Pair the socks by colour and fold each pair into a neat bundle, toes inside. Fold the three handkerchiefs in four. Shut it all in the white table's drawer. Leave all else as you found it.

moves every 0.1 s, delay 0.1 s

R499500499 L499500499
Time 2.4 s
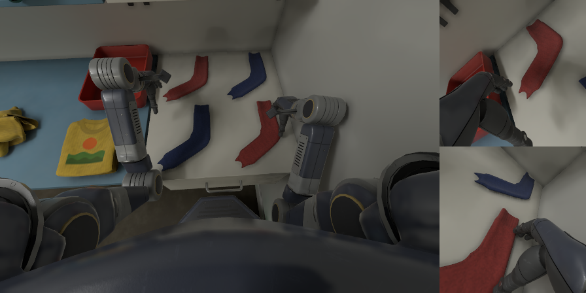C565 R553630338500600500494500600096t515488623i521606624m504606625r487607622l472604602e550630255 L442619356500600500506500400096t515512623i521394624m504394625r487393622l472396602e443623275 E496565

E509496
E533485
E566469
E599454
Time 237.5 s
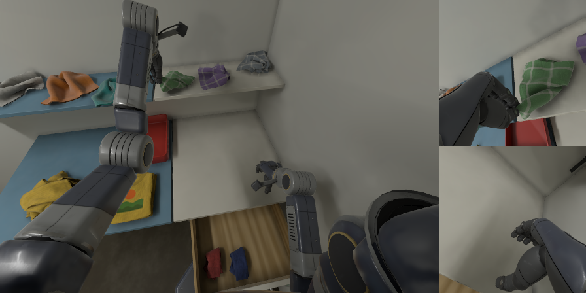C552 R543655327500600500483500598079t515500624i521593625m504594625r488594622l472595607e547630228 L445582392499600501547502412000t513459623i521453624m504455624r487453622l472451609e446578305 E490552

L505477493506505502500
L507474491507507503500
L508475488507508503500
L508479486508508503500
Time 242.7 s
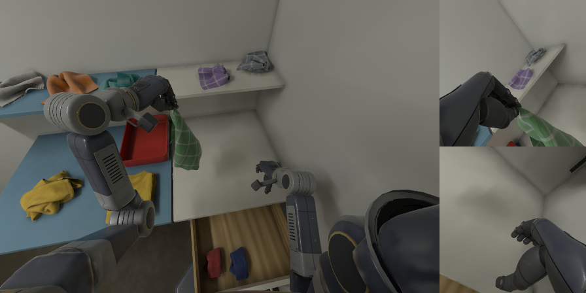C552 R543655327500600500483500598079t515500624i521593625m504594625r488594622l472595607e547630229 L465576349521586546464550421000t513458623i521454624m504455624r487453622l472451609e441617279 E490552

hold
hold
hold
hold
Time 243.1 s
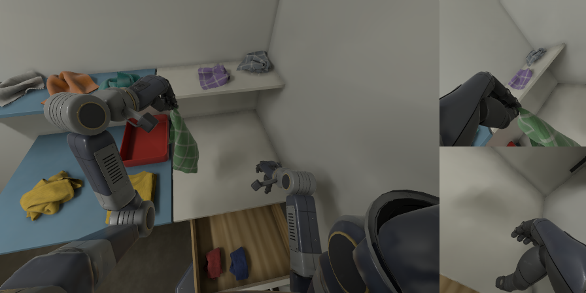C552 R543655327500600500483500598079t515500624i521593625m504594625r488594622l472595607e547630229 L465576349521586546464550421000t513458623i521454624m504455624r487453622l472451609e441617279 E490552

hold
hold
hold
hold
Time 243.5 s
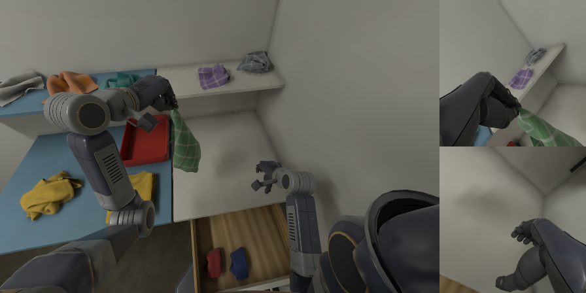C552 R543655327500600500483500598079t515500624i521593625m504594625r488594622l472595607e547630229 L465576349521586546464550421000t513458623i521454624m504455624r487453622l472451609e441617279 E490552

hold
hold
hold
hold
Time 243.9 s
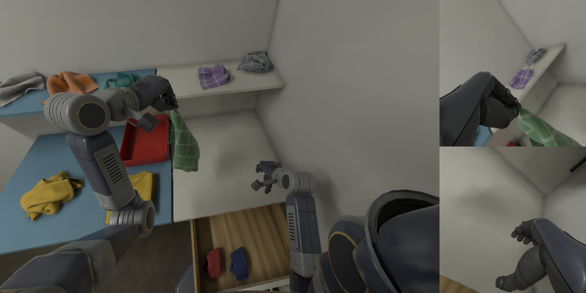C552 R543655327500600500483500598079t515500624i521593625m504594625r488594622l472595607e547630229 L465576349521586546464550421000t513458623i521454624m504455625r487453622l472451609e441617279 E490552

hold
hold
hold
hold
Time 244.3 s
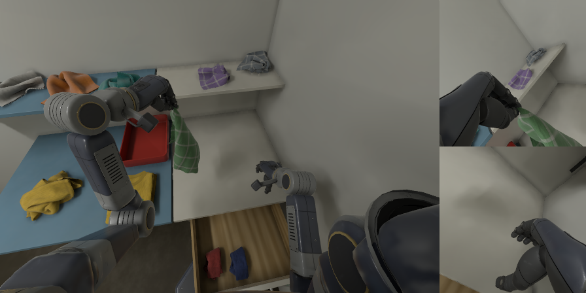C552 R543655327500600500483500598079t515500624i521593625m504594625r488594622l472595607e547630229 L465576349521586546464550421000t513458623i521454624m504455624r487453622l472451609e441617279 E490552

hold
hold
hold
hold
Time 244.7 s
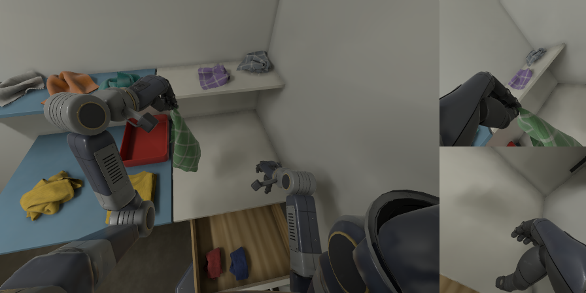C552 R543655327500600500483500598079t515500624i521593625m504594625r488594622l472595607e547630229 L465576349521586546464550421000t513458623i521454624m504455625r487453622l472451609e441617279 E490552

hold
hold
hold
hold
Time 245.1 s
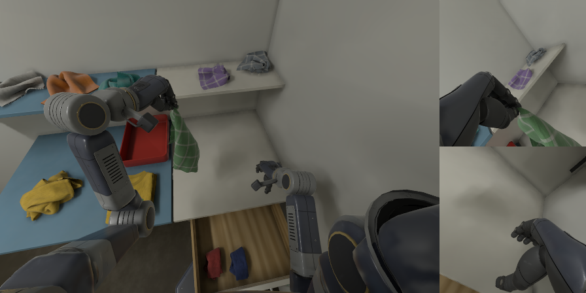C552 R543655327500600500483500598079t515500624i521593625m504594625r488594622l472595607e547630229 L465576349521586546464550421000t513458623i521454624m504455625r487453622l472451609e441617279 E490552

hold
hold
hold
hold
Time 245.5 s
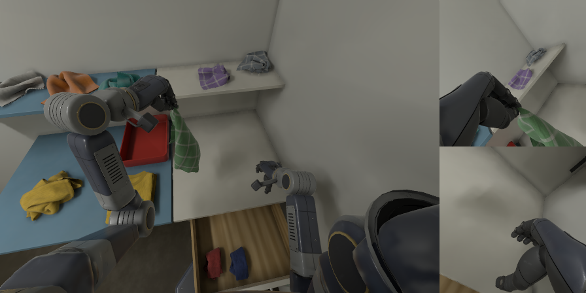C552 R543655327500600500483500598079t515500624i521593625m504594625r488594622l472595607e547630229 L465576349521586546464550421000t513458623i521454624m504455624r487453622l472451609e441617279 E490552

hold
hold
hold
hold
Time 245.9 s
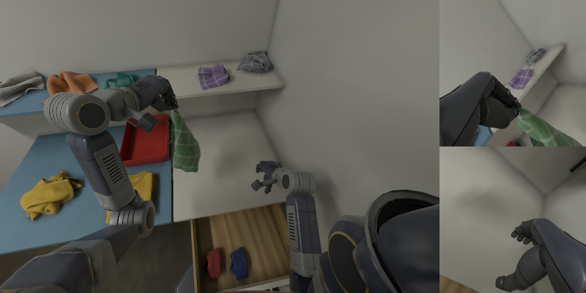C552 R543655327500600500483500598079t515500624i521593625m504594625r488594622l472595607e547630229 L465576349521586546464550421000t513458623i521454624m504455624r487453622l472451609e441617279 E490552

hold
hold
L504501501500503500500
L510503504500506500500
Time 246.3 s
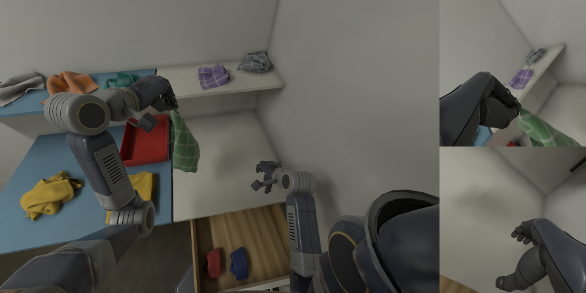C552 R543655327500600500483500598079t515500624i521593625m504594625r488594622l472595607e547630229 L465576349521586546464550421000t513458623i521454624m504455624r487453622l472451609e441617279 E490552

L514504506500508500500
L517504508500510500500
L520505509500511499500
L522506510501512499500
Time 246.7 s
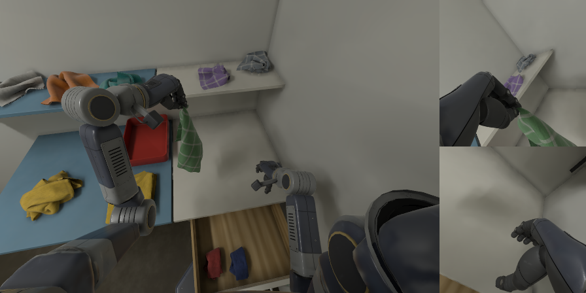C552 R543655327500600500483500598079t515500624i521593625m504594625r488594622l472595607e547630229 L473578352527587542453550427000t513458623i521454624m504455625r487453622l472451609e442617280 E490552

L523506510501513500500
L523506510500512500500
L523506511500512500500t508465479
L523506511501513500500
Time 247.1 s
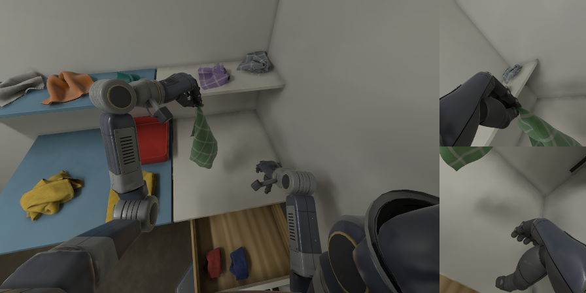C552 R543655327500600500483500598079t515500624i521593625m504594625r488594622l472595607e547630229 L484581357534587536440550437000t513458623i521454624m504455625r487453622l472451609e444615282 E490552

L523506510501513499500
L523506510500512499500
L523506511500512500500
L522506511501512500500
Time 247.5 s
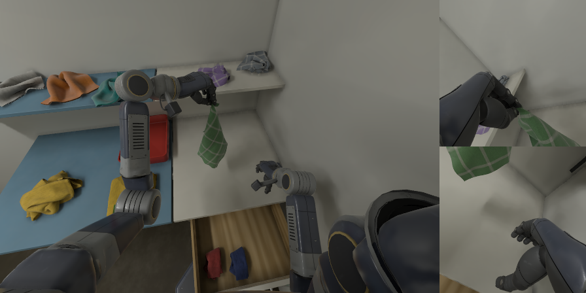C552 R543655327500600500483500598079t515500624i521593625m504594625r488594622l472595607e547630228 L495584363541587529429550450000t512458623i521454624m504454625r487453622l472451609e446611286 E490552

L522506510501512499500
L523505510500512499500
L523505511500512500500
L523506511500512500500
